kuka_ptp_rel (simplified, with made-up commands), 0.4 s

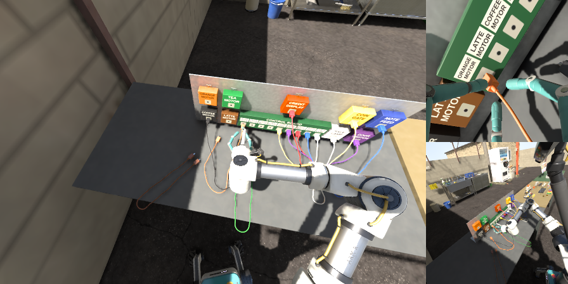R joints 147 44 -113 119 -139 86 100, 791 -230 70, 87 -33 -37, -35 13 -93, 30, tips 0 -21 199, 19 11 199, -19 11 199. Torso joints 72. Base. Camera 422 -18 732, 45 -8 -89, -18 -98 0

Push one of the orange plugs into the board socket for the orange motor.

PTP_REL {A1 -3.39, A2 -2.14, A3 -3.55, A4 5.02, A5 -15.25, A6 7.15, A7 7.68}
GRIP(17.3)
SET_thumb({thumb_x 0.0, thumb_y 8.2, thumb_z 0.3})
SET_index({index_x -6.8, index_y -3.4, index_z -0.1})
SET_middle({middle_x 5.6, middle_y -3.0, middle_z -0.1})
